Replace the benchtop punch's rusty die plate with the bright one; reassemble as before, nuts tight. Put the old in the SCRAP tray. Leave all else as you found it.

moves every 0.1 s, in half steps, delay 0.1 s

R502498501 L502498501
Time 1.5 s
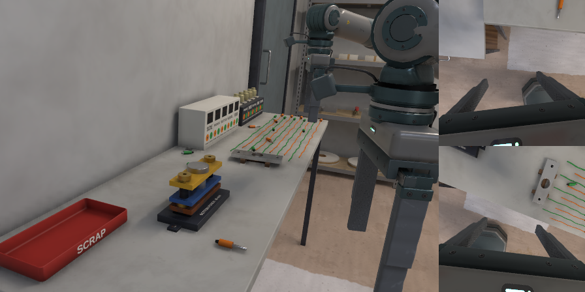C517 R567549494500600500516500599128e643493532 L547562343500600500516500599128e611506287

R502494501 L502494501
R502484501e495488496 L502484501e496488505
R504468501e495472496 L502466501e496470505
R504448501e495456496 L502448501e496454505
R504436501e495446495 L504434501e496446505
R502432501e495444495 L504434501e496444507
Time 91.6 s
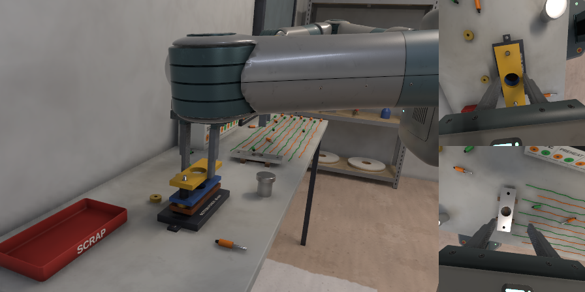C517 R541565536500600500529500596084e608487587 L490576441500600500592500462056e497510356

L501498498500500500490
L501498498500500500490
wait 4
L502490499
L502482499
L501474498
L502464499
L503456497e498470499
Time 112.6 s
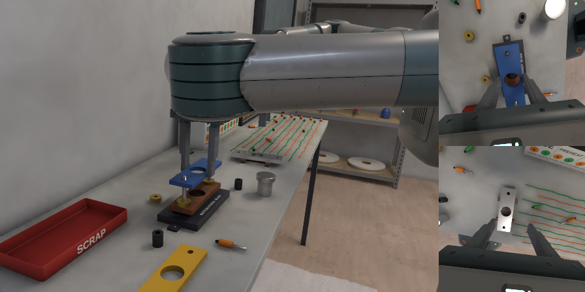C517 R541565536500600500529500596084e608488587 L490574441500600500592500461056e497509356

L528436489e499466496
L555444480e501472482
L587460470e502480476
L609478464e503490474
L619506460e504510472
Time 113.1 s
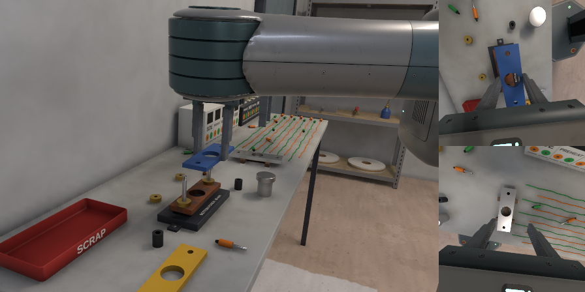C517 R541565536501600500529500596084e608487587 L499564438499600500592500461056e497503354

L614534463e503526480
L587568470e504550485
L558596478e506566493
L530612488e508576494
L516616494e509576496
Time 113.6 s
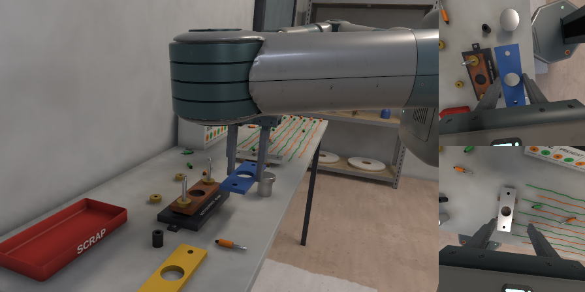C517 R541565536500600500529500596084e608488587 L516573432500600500592500461056e498509350

L507604498e511570499
L504586499e510558501
L502562499e508542500
L503542497e505524497
L501522496
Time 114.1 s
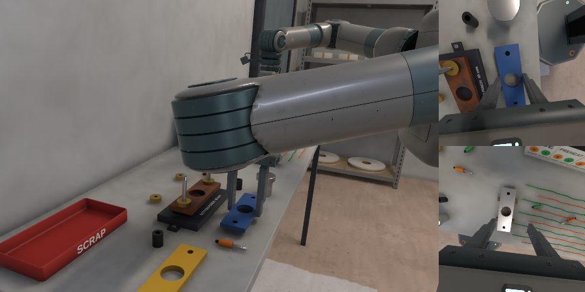C517 R541565536500600500529500596084e608488587 L518596432500600500592500461056e500523349

hold
hold
hold
L502500499500500500516
hold
hold
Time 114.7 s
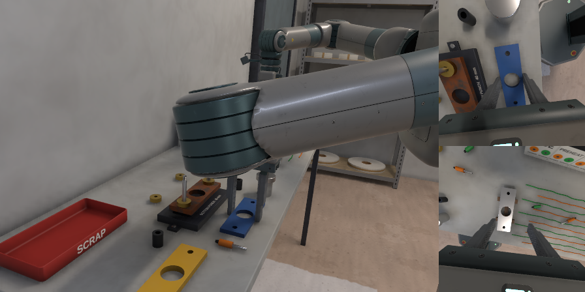C517 R541565536500600500529500596084e608488587 L518598431500600500592500461067e500524349

hold
L501486498
L501464498
L501434498
L501406498
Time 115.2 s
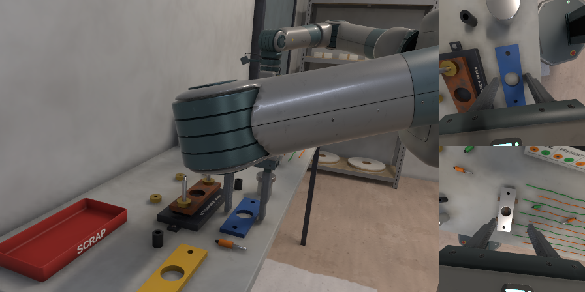C517 R541565536500600500529500596084e608488587 L518595432500600500592500461072e500523349

L500386500
L496376505
L483380518500500500493
L464394540
L441422565500500500485
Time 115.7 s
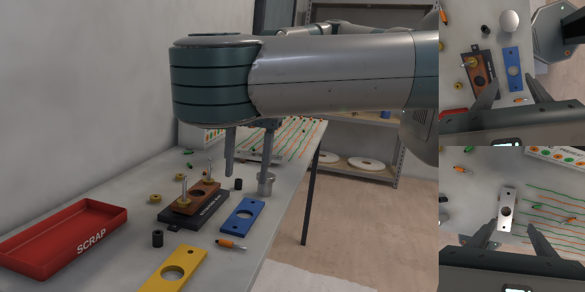C517 R541565536500600500529500596084e608488587 L516572433500600500592500461065e498510350

L423456585
L414484595500500500491
L413506597e497496588
L428530580
L453558551
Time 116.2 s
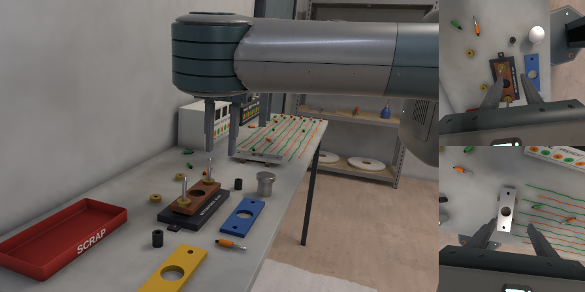C517 R541565536500600500529500596084e608488587 L501565452501600499592499461046e496504365

L477580523
L492594506
L498592499
L501580498
L501560498
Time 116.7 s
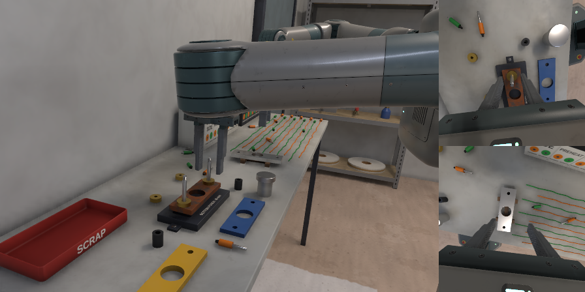C517 R541565536500600500529500596084e608488587 L496582456501600499592499461046e497512372

L502534499
hold
hold
hold
L501498496500500500460
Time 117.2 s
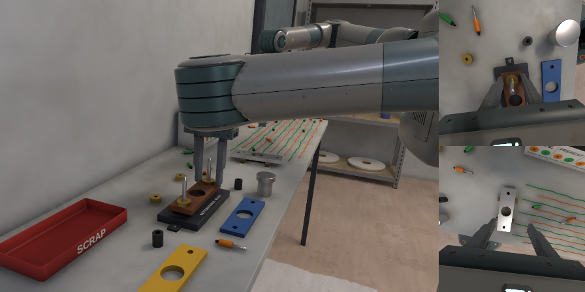C517 R541565536500600500529500596084e608488587 L496588457500600500592500461046e497517372

L501498496500500500460
L501498498500500500465
hold
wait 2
L503474497
L503450497
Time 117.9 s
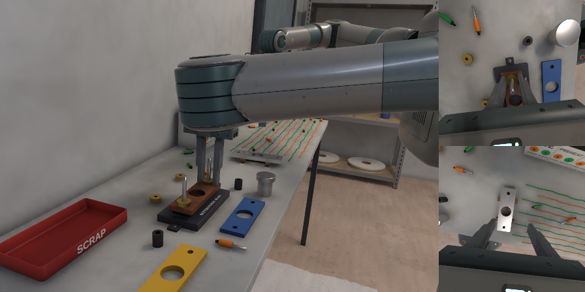C517 R541565536500600500529500596084e608488587 L496588457500600500592500461031e497517372

L501426498
L501416498e495450503
L502412499e496444501
L498414499
L479426507
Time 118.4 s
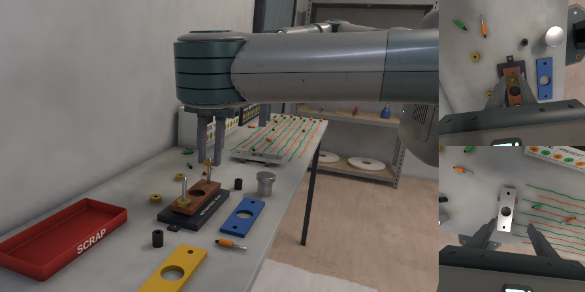C517 R541565536500600500529500596084e608488587 L496573456500600500592500461031e496509371

L454440518
L423462531
L404484540
L400518541
L409548535
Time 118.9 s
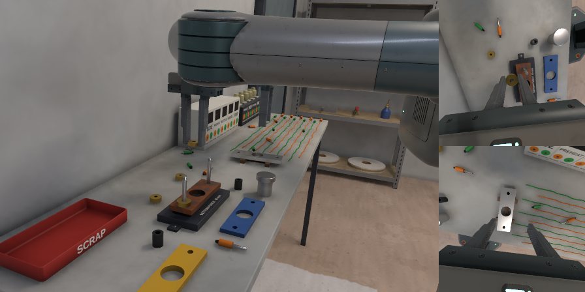C517 R541565536500600500529500596084e608488587 L483564462501600499592499461031e497502377

L433580525
L459602514e508554533
L480614505e507558519
L494614500e509566511
L501600498e509558506
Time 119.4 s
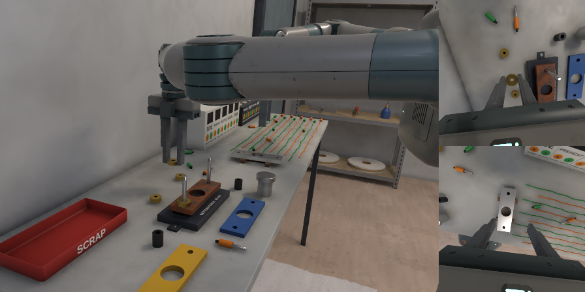C517 R541565536500600500529500596084e608488587 L472582467500600499592499461031e498510386

L502584499
L503562497
L502542499
L501522496
hold
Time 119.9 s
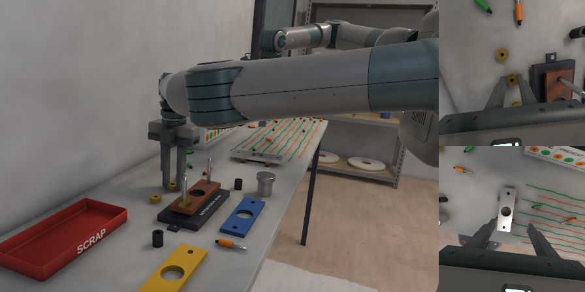C517 R541565536500600500529500596084e608488587 L472597467500600500592500461031e500520387

hold
hold
hold
hold
L502500499500500500515
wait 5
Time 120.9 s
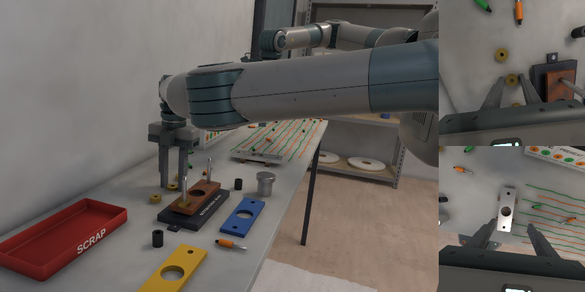C517 R541565536500600500529500596084e608488587 L472598467500600500592500461046e500520387

L501486498
L501464498
L501434498
L501406496
L502386494
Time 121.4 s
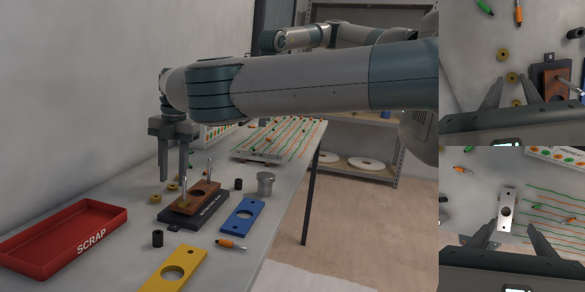C517 R541565536500600500529500596084e608488587 L472592467500600500592500461046e499518387

L505376491e492428492
L509380474
L517390447
L523418415
L531450388
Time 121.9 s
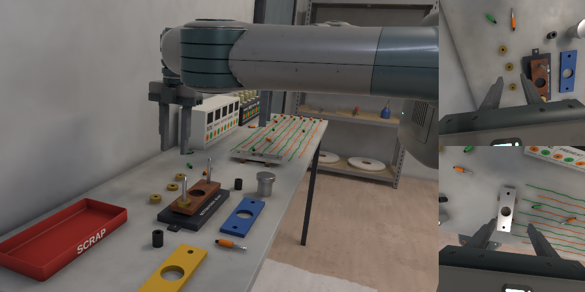C517 R541565536500600500529500596084e608488587 L473568462500600500592500461046e497505382

L535480371
L539494364
L539504365e511508370
L538512369e516506374
Re494496498 L531534394e519518400
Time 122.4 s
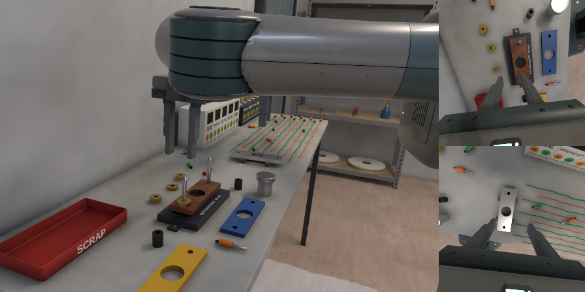C517 R541565536500600500529500596084e608488587 L480564436499600500592501461046e497503355

L521562431
L511580468
L506594487
L503590497
L502578499
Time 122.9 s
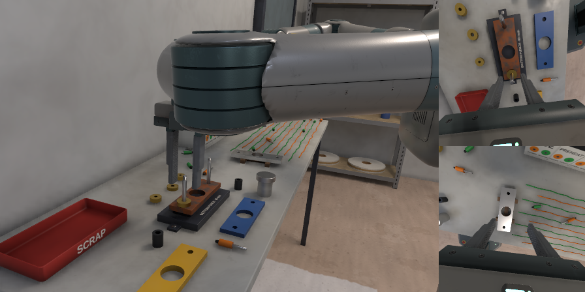C517 R541565536500600500529500596084e608488587 L483576425500600500592500461046e499509342

L502556499
hold
hold
hold
hold
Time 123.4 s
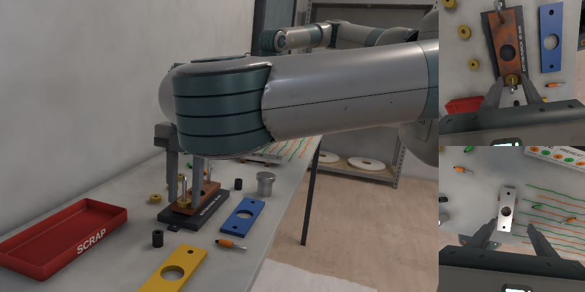C517 R541565536500600500529500596084e608488587 L483588425500600500592500461046e500516342

L501498498500500500460
L501498498500500500460
L501498498500500500460
hold
hold
L502498499502500501469
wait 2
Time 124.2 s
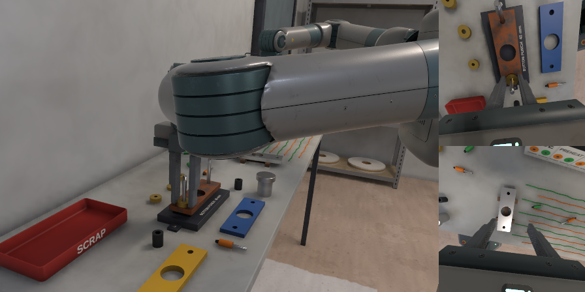C517 R541565536500600500529500596084e608488587 L483588425500600499592500461031e500516342

L501500496500500500500
hold
hold
L502476499
L502450499
L501426498
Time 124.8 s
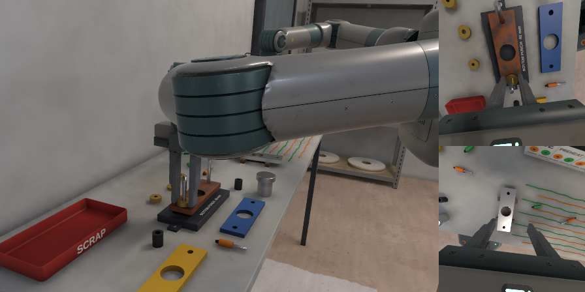C517 R541565536500600500529500596084e608488587 L483586425500600500592500461031e500516342

L501416498e495454505
L502414499e495448505
L500414494
L485426477
L469440454
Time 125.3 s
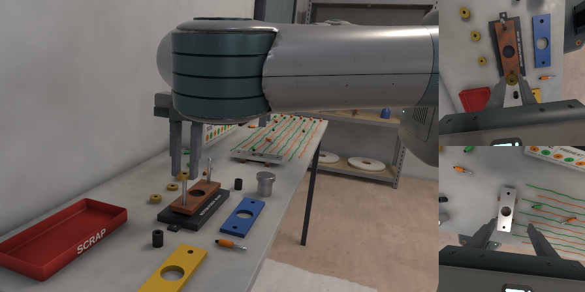C517 R541565536500600500529500596084e608488587 L483570425500600500592500461031e499507341

L448462426
L433480405
L422492392
L420500389
L423516394e521506448
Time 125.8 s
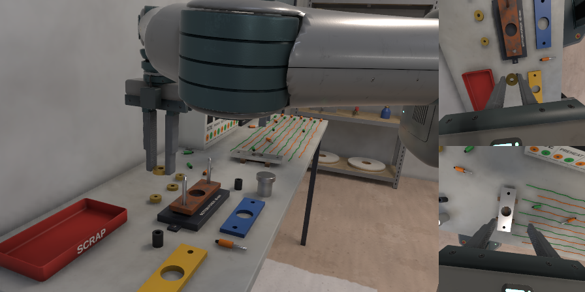C517 R541565536500600500529500596084e608488587 L470563409501600500592499461031e502503331

L433538405e518512457
L449570428
L468598452
L486614475
L495618488
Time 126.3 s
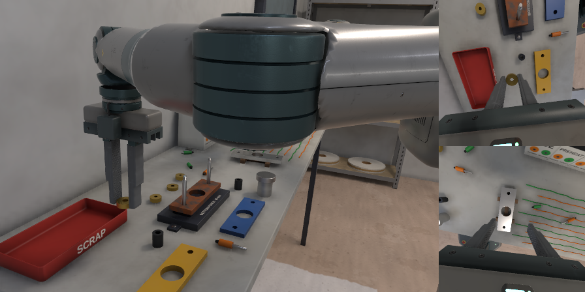C517 R541565536500600500529500596084e608488587 L458576393501600500592499461031e506507322

L501606496
L502590499
L502566501
L502546501
L502524501
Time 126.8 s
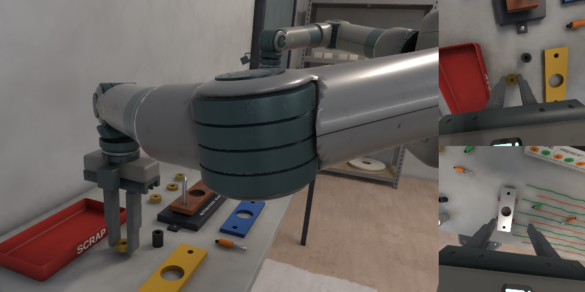C517 R541565536500600500529500596084e608488587 L458596392500600500592500461031e507518323

hold
hold
hold
R488508482500500500490 L502500499500500500515
R475520468500500500488 L502496499
R474542466 L501476498e498486501
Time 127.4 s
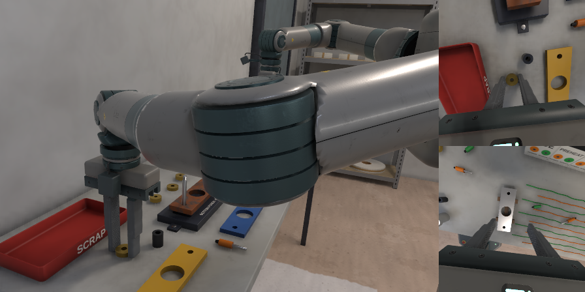C517 R541565536500600500529500596076e608488587 L458598392500600500592500461046e507519323

R480562474 L501448498e496470499
R494578486 L501414498e495454496
R500584494 L504388501
R502586499e480530497 L507372506
R502584499 L514370516500500500505
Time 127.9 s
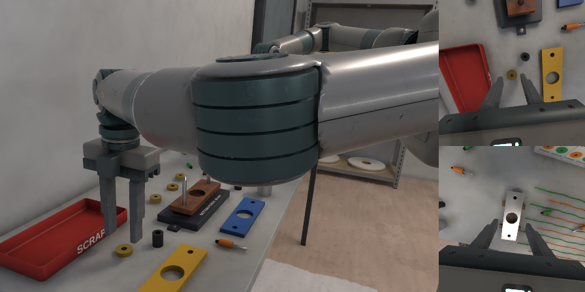C517 R537578531501600500529500596072e599491585 L458587392500600500592500461046e506513322

R502578499 L530388543
R502566499 L547414571500500500506
R502544501 L564446598
R502522501499500502460 L575474614501500498506e472490571
R502506501499500502460 L581490622e469492583
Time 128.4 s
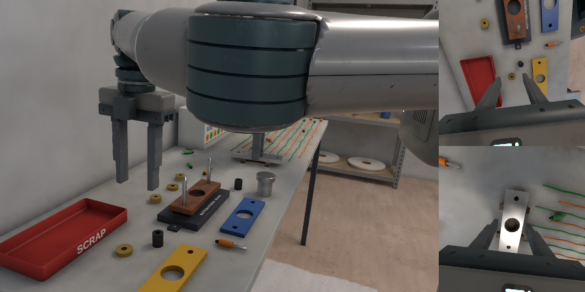C517 R537594531501600500529500596072e596497584 L464565402499600500592501461057e504504326

R501498498499500502460e496500499 L583496622501498498505e469496591
R501498498500500500490 L582498624
R501498498500500500490 L580500624500500500504
R501498498499500502490 L575516614
L565532597
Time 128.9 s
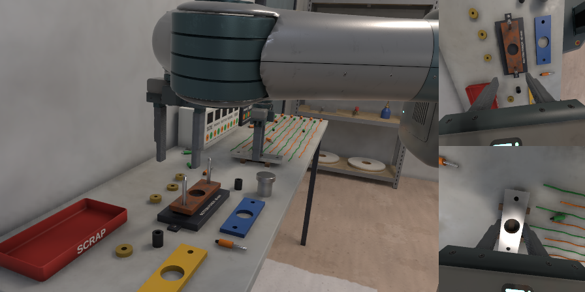C517 R537594531501600500529500596056e596497584 L481564428500600500592500462072e498503345

L545558562
L525578532
L509594506
L502598499e505556504
L501590496e505548504
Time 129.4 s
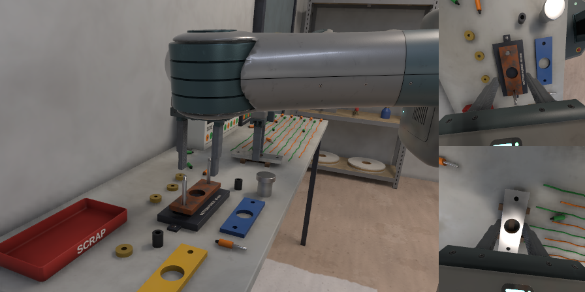C517 R537594531501600500529500596056e596497584 L490576441500600499592500462072e497510356

L501574498
L502548499
hold
hold
hold
